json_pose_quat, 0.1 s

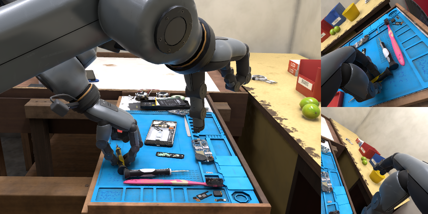R 717 -380 201, 40 18 -90, 81 39 44, 96, tips 16 -13 122, 29 105 124, 6 107 124, -13 41 66. L 606 -203 18, 3 -1 -100, -98 19 -3, 10, tips 17 -36 122, 25 -62 124, 6 -62 124, -13 -41 57. Camera 451 -746 353, 39 85 -36, 91 -40 3
{"right": {"position": [0.717, -0.380, 0.201], "rotation": [0.123, 0.521, 0.823, 0.188], "gripper": 0.096, "thumb": [0.016, -0.013, 0.122], "index": [0.029, 0.105, 0.124], "middle": [0.006, 0.107, 0.124], "ring": [-0.013, 0.041, 0.066]}, "left": {"position": [0.606, -0.203, 0.018], "rotation": [0.008, -0.636, 0.772, -0.010], "gripper": 0.010, "thumb": [0.017, -0.036, 0.122], "index": [0.025, -0.062, 0.124], "middle": [0.006, -0.062, 0.124], "ring": [-0.013, -0.041, 0.057]}}

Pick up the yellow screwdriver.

{"right": {"thumb": [0.017, -0.013, 0.122], "index": [0.029, 0.106, 0.124]}, "left": {"position": [0.606, -0.203, 0.017], "gripper": 0.000, "thumb": [0.018, -0.046, 0.119], "index": [0.024, -0.056, 0.122], "middle": [0.006, -0.057, 0.122], "ring": [-0.013, -0.042, 0.057]}}
